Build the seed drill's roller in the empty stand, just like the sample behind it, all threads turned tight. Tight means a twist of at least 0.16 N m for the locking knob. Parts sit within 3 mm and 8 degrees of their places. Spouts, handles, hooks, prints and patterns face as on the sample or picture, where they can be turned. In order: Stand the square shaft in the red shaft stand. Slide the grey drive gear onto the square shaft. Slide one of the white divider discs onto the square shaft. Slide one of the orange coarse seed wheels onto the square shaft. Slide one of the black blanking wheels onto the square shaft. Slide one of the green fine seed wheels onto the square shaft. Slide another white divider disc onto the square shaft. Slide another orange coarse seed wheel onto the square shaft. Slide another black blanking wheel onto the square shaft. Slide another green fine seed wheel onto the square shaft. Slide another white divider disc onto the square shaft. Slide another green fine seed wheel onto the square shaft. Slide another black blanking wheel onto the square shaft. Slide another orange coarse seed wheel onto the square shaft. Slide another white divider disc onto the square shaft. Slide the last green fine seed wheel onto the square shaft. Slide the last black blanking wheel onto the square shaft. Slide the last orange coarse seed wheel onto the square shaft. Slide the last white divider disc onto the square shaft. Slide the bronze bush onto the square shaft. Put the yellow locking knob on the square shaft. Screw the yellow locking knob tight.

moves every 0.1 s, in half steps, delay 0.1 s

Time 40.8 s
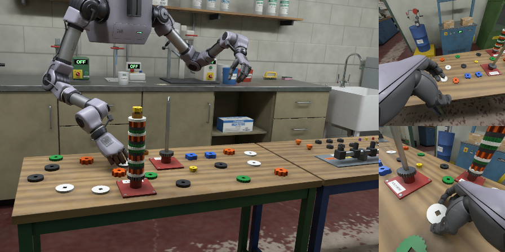C514 R439620575530589534568505426036t516509625i523576625m505543569r489540561l473538556e355552634 L555542681459589479446495584045t515483624i523423625m505423625r489460566l473462559e509529766

R498486503m500501498r500501498l500501498
R504464501
R515444496500498500500
R529424493500494500500
R540412491500490500500
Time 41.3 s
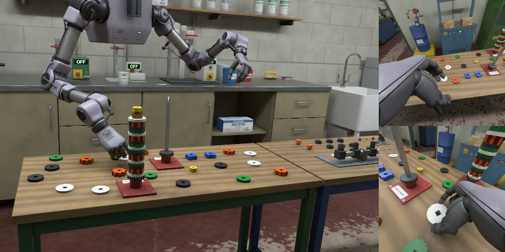C514 R442609575529589534569505428035t515510625i523576625m505544567r488541559l473539554e353551632 L555542681459589479446495584045t515483624i523423625m505423625r489460566l473462559e509529766

R546406490500488500500
R547406491500486500500
R552406491500482500500
R552408491500482500500
R554404491501480498500
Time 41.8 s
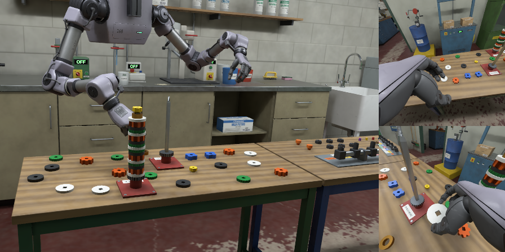C514 R454585573525589537578505437035t515510625i523576625m505544567r488541559l473539554e361552622 L555542681459589479446495584045t515483624i523423625m505423625r489460566l473462559e509529766

R552408491501482498500
R553406492500482500500
R554408495502484501500
R555408501502484501500
R553412504500488500500
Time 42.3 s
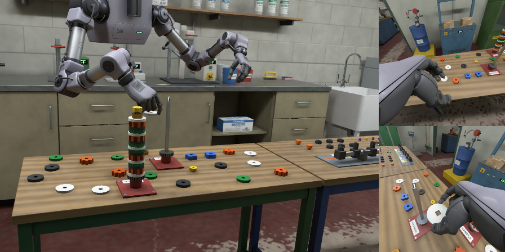C514 R467561572519589541586505450035t515510625i523576625m505544567r488541559l473539554e380551611 L555542681459589479446495584045t515483624i523423625m505423625r489460566l473462559e509529766

R545424509500492500500
R535440512500494500500
R524460514
R514478512t502506500
R506492509
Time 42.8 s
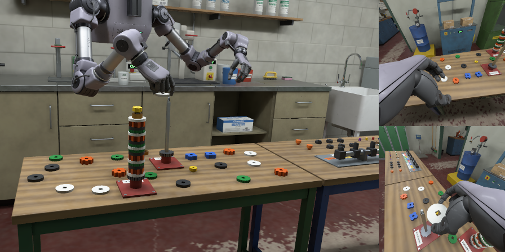C514 R475548574517589542589505454035t515510625i523576625m505544567r488541559l473539554e395549609 L555542681459589479446495584045t515483624i523423625m505423625r489460566l473462559e509529766

hold
R500500500
hold
R500500500
R504500508
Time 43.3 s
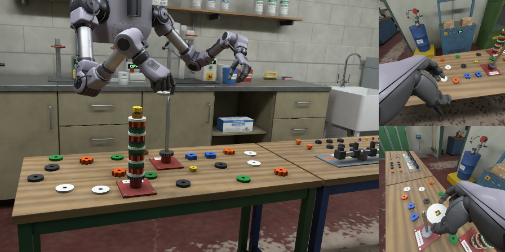C514 R476547575517589542589505454035t516510625i523576625m505544567r488541559l473539554e396549610 L555542681459589479446495584045t515483624i523423625m505423625r489460566l473462559e509529766

R509500518
R517500536
R522504546
R519512539
R510520524500498500500
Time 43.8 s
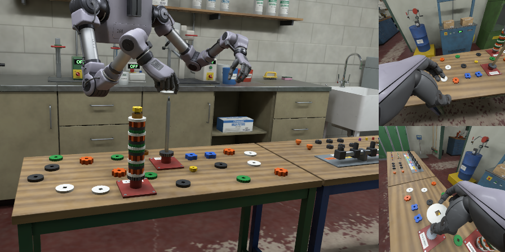C514 R480548583517589542589505454035t516510625i523576625m505544567r488541559l473539554e404552620 L555542681459589479446495584045t515483624i523423625m505423625r489460566l473462559e509529766

R503526509
R502532504
R500536500
R500538500
R498548499
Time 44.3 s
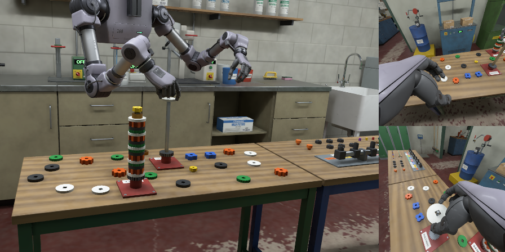C514 R480556584516589542589505455035t516510625i523576625m505544567r488541559l473539554e402553625 L555542681459589479446495584045t515483624i523423625m505423625r489460566l473462559e509529766

R500564500
R500582500
R502598501
R502610501t500506500
R500612500
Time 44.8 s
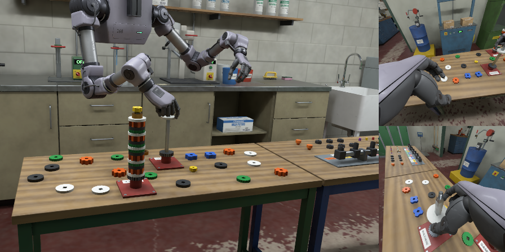C514 R480578584516589542589505455035t516510625i523576625m505544567r488541559l473539554e397556630 L555542681459589479446495584045t515483624i523423625m505423625r489460566l473462559e509529766

R500608500
R500606500
R500594500
R500578500
R500554500
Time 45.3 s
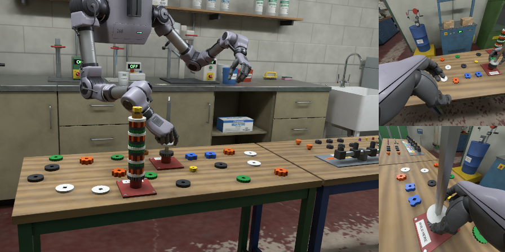C514 R480603584516589542589505455035t515510625i523576625m505544567r488541559l473539554e395556632 L555542681459589479446495584045t515483624i523423625m505423625r489460566l473462559e509529766

R500530500
R500514500
hold
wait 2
R502500501t500503500i500498500
R500498500t500499500i500499500
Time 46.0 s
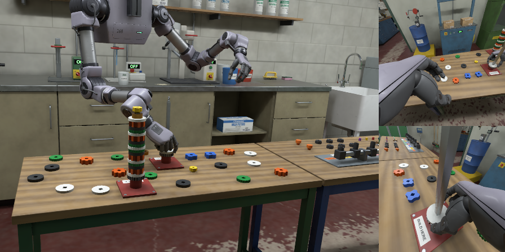C514 R480607584517589542589505455036t516509625i523576625m505544567r488541559l473539554e395556633 L555542681459589479446495584045t515483624i523423625m505423625r489460566l473462559e509529766

R496492495i500501500
R492486487i500501500
R488476475t500499500i500501500
R482470466500502500500i500502500
R468476462500506500500t500495500i501509500m500499503r500499503l500499503
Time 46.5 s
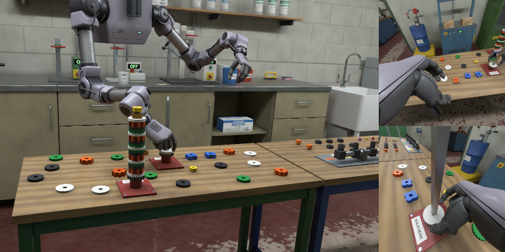C514 R479604581517589542589505454038t516508625i523577625m505544567r488541559l473539554e394556630 L555542681459589479446495584045t515483624i523423625m505423625r489460566l473462559e509529766

R453490459500514500500t500496500m500499505r500499505l500499504
R443502456500524500500t500498499m500500505r500499505l500499504
R438508456500534500500t499501499m500500504r500500504l500500503
R440510460500540500500i500501500
R443512466500542500500
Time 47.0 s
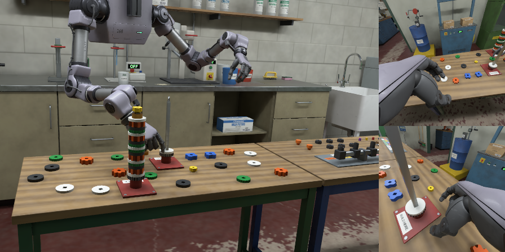C514 R464603569526589537576505435044t515505624i524586625m505543573r489540565l473538559e378555626 L555542681459589479446495584045t515483624i523423625m505423625r489460566l473462559e509529766

R448512470500540500500t500501500m500500501
R451512469500540500500
R451514469500540500500
R449516468500542500500
R445520468500540500500
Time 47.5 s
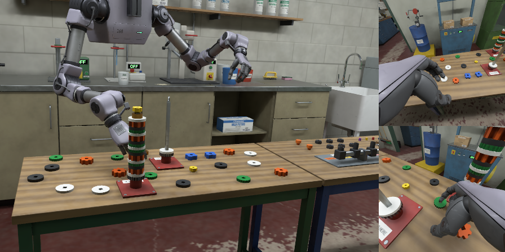C514 R452606560537589526548505412043t515506624i524586625m505543574r489540566l473538559e367555629 L555542681459589479446495584045t515483624i523423625m505423625r489460566l473462559e509529766

R444522465498538499500
R441526463498534499500
R446528466500524500500
R461528476499514502500
R478524485
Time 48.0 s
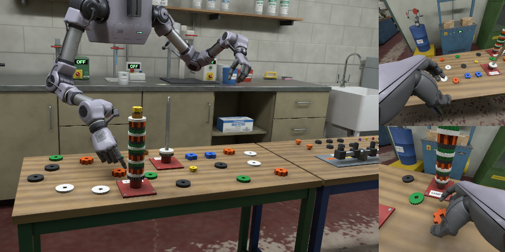C514 R438612551543589516525505403043t515506624i524586625m505543574r489540566l473538559e359553629 L555542681459589479446495584045t515483624i523423625m505423625r489460566l473462559e509529766

R492514494
hold
hold
hold
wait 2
R502518501t500503500i499496500
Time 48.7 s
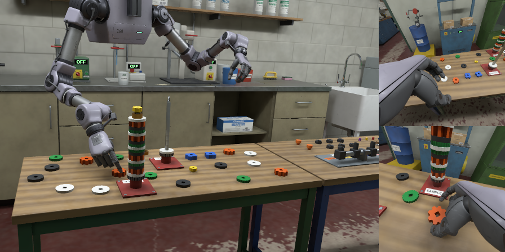C514 R437614550543589515524505403043t515506624i524586625m505543574r489540566l473538559e359553629 L555542681459589479446495584045t515483624i523423625m505423625r489460566l473462559e509529766

R502532501t500505500i499494500
R502530501
R500514500t500504500i499495500
R500504500t500504500i499495500
R500502500i499495500
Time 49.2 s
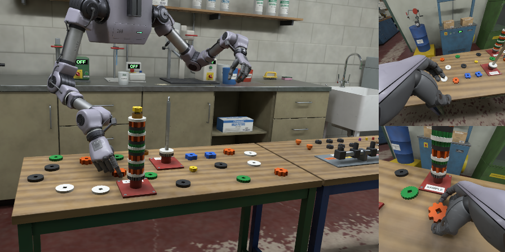C514 R437619551543589515524505403035t515512624i523579625m505543574r489540566l473538559e362554629 L555542681459589479446495584045t515483624i523423625m505423625r489460566l473462559e509529766

Rt500503500i500495500
Rt500503500i500496500
Rt500499500i500500501
Rt500504500i500496499m500500499
Rt500509500i499492499m500500497r500500497l500500498
Rt501511499i499490498
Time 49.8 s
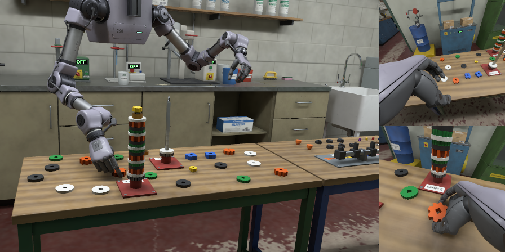C514 R438619551543589515524505403030t515514624i523574626m505543574r489540566l473538559e362554629 L555542681459589479446495584045t515483624i523423625m505423625r489460566l473462559e509529766

Rt501512499i499490498m500500497r500500497l500500497
Ri499489498m500500497r500500497
Rm500500497l500500498
R500498500m500500497r500500497l500500498
R500490500
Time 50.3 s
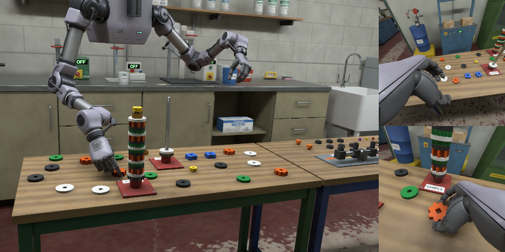C514 R438619551543589515524505403028t514515624i523574625m505544568r489540560l473538555e362554629 L555542681459589479446495584045t515483624i523423625m505423625r489460566l473462559e509529766

R502478501m500500497r500501497l500501498
R509456504500496500500
R519438508500492500500t502511499i499490498m500500497r500501498l500501498
R532418514500484500500
R542408521501476498500m500501498r500501499l500501498
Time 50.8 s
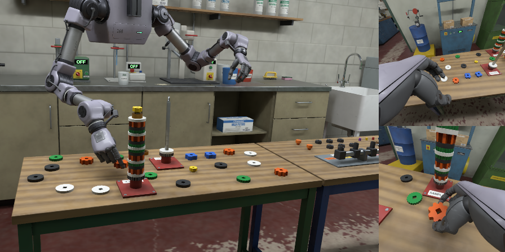C514 R441607552542589517529505404028t514515624i523574625m505544564r488541557l473539553e359553628 L555542681459589479446495584045t515483624i523423625m505423625r489460566l473462559e509529766

R550402522501468498500
R552402523502462501500
R554406524502460501500
R552414523501460498500
R551416525501460498500
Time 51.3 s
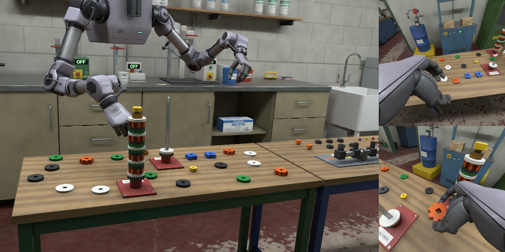C514 R454584559535589529557505418029t514515624i523574625m505545563r488542556l472540551e362551619 L555542681459589479446495584045t515483624i523423625m505423625r489460566l473462559e509529766

R551414525500458500500
R553412526500460500500
R556408528501460498500
R558408532503464499500
R557414534502468501500
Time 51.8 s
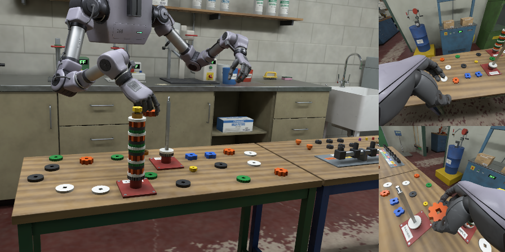C514 R466561567523589539581505442029t514515624i523574625m505545563r488542556l472540551e377550609 L555542681459589479446495584045t515483624i523423625m505423625r489460566l473462559e509529766

R550422536500476500500
R540436534500486500500
R525458527
R517476518
R508490510
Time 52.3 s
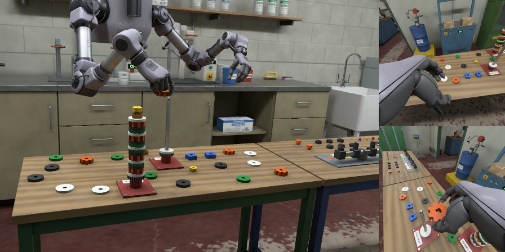C514 R475547574518589541587505452029t514515624i523574625m505545563r488542556l472540551e394549609 L555542681459589479446495584045t515483624i523423625m505423625r489460566l473462559e509529766

hold
hold
hold
R503500509501498498500
R508500520
R514502536500498500500
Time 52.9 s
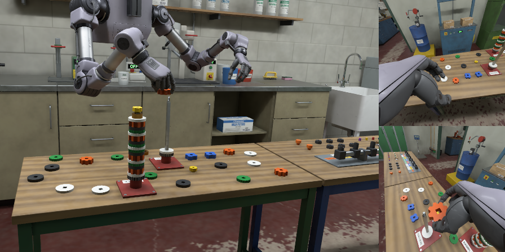C514 R476546576518589542588505452029t514515624i523574625m505545563r488542556l472540551e396550610 L555542681459589479446495584045t515483624i523423625m505423625r489460566l473462559e509529766

R520504545500496500500
R518510541
R511518527500496500500
R504526512
R502530504
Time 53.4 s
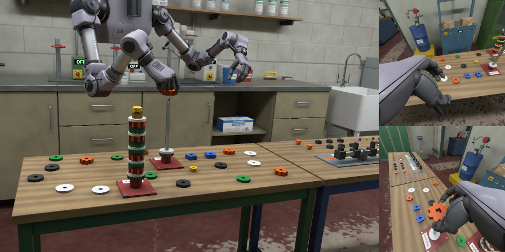C514 R480549584517589542589505455029t514515624i523574625m505545563r488542556l472540551e404552621 L555542681459589479446495584045t515483624i523423625m505423625r489460566l473462559e509529766

R502534501
R500538500
R500548500
R500556500t503511498r500501499
R500576500
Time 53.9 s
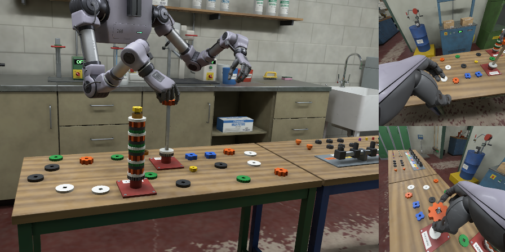C514 R480559585517589543589505455029t514515624i523574625m505545563r488542556l472540551e401554625 L555542681459589479446495584045t515483624i523423625m505423625r489460566l473462559e509529766

R500594500
R500604500
R500606500
R500610500
R500606500
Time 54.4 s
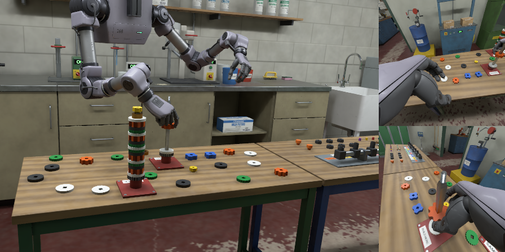C514 R480587585517589543589505455029t516515624i523574625m505545563r488543556l472540551e395556632 L555542681459589479446495584045t515483624i523423625m505423625r489460566l473462559e509529766

R502590501
R502576501
R500554500
R500532500
R500514500
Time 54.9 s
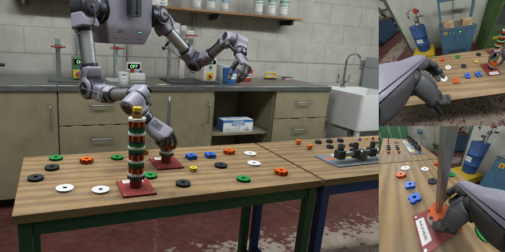C514 R480604585517589543589505455029t516515624i523574625m505545563r488543556l472540551e395556633 L555542681459589479446495584045t515483624i523423625m505423625r489460566l473462559e509529766

hold
Rt500512499
hold
Rt500509500i499493499
Rt501503500i500498500
R500500500t501500500i500501500
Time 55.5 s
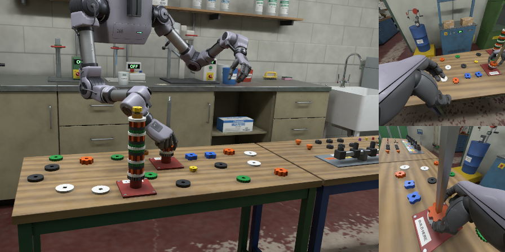C514 R480605584517589542589504455030t515514624i523573625m505545563r488543556l472540551e395556633 L555542681459589479446495584045t515483624i523423625m505423625r489460566l473462559e509529766

R496494495t500499500
R493486488t500499500i500501500
R488476478i500501500
R482470469t500497500i500503500
R468474469t500494500i501508500m500499503r500499503l500499502
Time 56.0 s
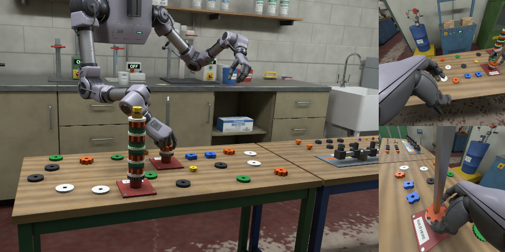C514 R478601582517589542589504455032t516513624i523575625m505545563r488543556l472540551e392556629 L555542681459589479446495584045t515483624i523423625m505423625r489460566l473462559e509529766

R450484471500498500500t500495500i501508500m500500506r500497506l500499504
R427494472502494501500t500498500m500500506r500497506l501498505
R408500472502492501500m500500506r500498506l500499505
R395504470500490500500m500499505r500500505l500499504
R391508472500486500500t499501500l500500503
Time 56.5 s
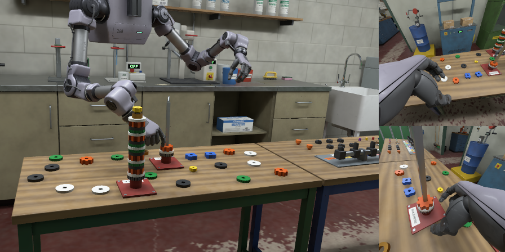C514 R462599574515589543591505458041t516508624i524584625m505544571r489540563l473538557e372553619 L555542681459589479446495584045t515483624i523423625m505423625r489460566l473462559e509529766

R393510473500484500500m500500502r500500502
R393512473500484500500m500500501
R391514475500482500500
R390514477500482500500
R393514476500480500500
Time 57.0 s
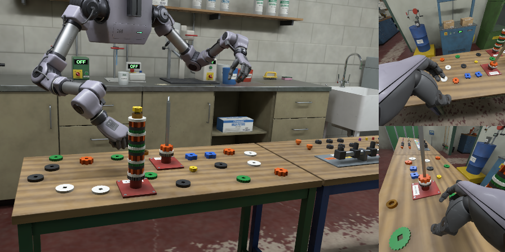C514 R434602568509589544596505472040t515509624i524584625m505543574r489540566l473538559e348540606 L555542681459589479446495584045t515483624i523423625m505423625r489460566l473462559e509529766

R390516477502480501500
R395518477503482499500
R394518479501484498500
R392520478500484500500
R394522479500484500500
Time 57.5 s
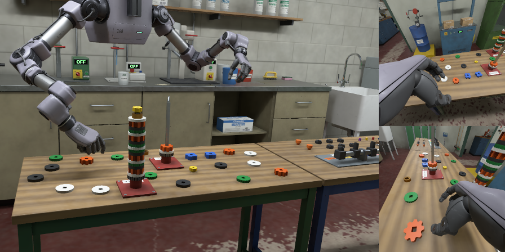C514 R409605562503589545599504486040t515509624i524584625m505543574r489540566l473538559e338528599 L555542681459589479446495584045t515483624i523423625m505423625r489460566l473462559e509529766

R398524480502486501500
R400528481502488501500
R413528482500492500500
R431530487500494500500
R454528493
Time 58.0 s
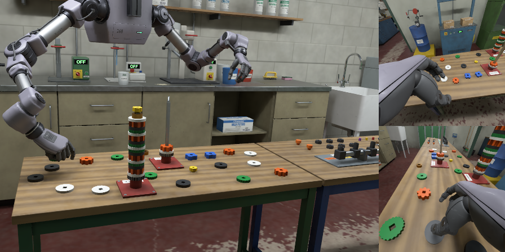C514 R381612557498589546600504497040t515509624i524584625m505543574r489540566l473538559e337524595 L555542681459589479446495584045t515483624i523423625m505423625r489460566l473462559e509529766

R476522496
R491512499
R497504501499500502500
R500500500
hold
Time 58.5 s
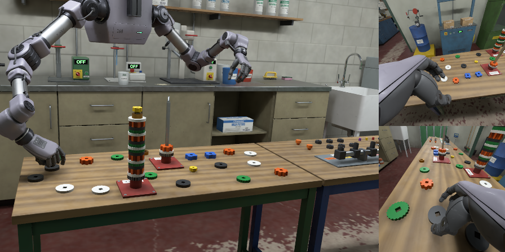C514 R376616556497589546600504498040t515509624i524584625m505543574r489540566l473538559e339525595 L555542681459589479446495584045t515483624i523423625m505423625r489460566l473462559e509529766

R501502498i500498500
R502514501t500504500i499495500
R502524501
R502520501i499495500
R501512498t500503500i499495500
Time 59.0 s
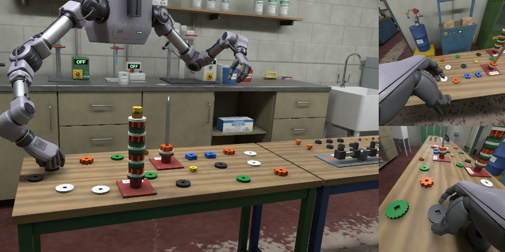C514 R376619556497589545600505498035t515511624i523580626m505543574r489540566l473538559e342528595 L555542681459589479446495584045t515483624i523423625m505423625r489460566l473462559e509529766

Ri500495500
Rt499503500i500495500
R499504502t499500500i500499500
Rt499505500i500495500m500500499r500500499l500500499
Rt499507500i500493499m500500497r500500497l500500497
Rt499508500i499492499
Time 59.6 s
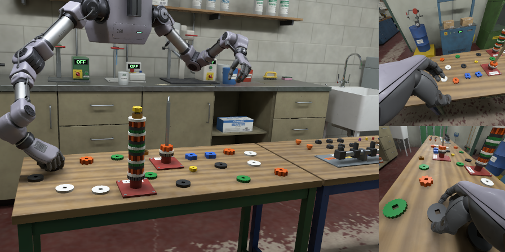C514 R376620556497589546600504498032t517513625i523576626m505543573r489540565l473538558e344529595 L555542681459589479446495584045t515483624i523423625m505423625r489460566l473462559e509529766

Rt499508499i499492499m500500497r500500497
Rm500500497r500500497l500500498
R499496502
R501484503t499508499m500500497r500500497l500500498
R511470502
